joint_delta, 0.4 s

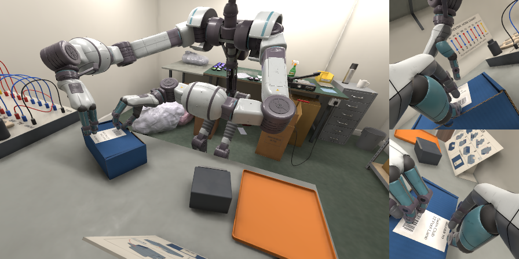R joints 90 34 -60 73 91 -70 -43, 853 -137 133, 1 1 -100, 31 95 1, 8, tips 21 44 153, 29 72 155, 6 72 154. L joints 81 27 -83 111 -9 -70 81, 744 -112 111, 56 -14 -82, -80 18 -57, 10, tips 22 -45 152, 30 -75 155, 6 -75 154. Torso joints 472. Base. Camera 1118 454 491, -74 -44 -51, -55 83 9

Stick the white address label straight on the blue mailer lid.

R498499500499499502499499t500501500i500500500m500499500 L498498497493499504500519t500520504i500501500 B500500500
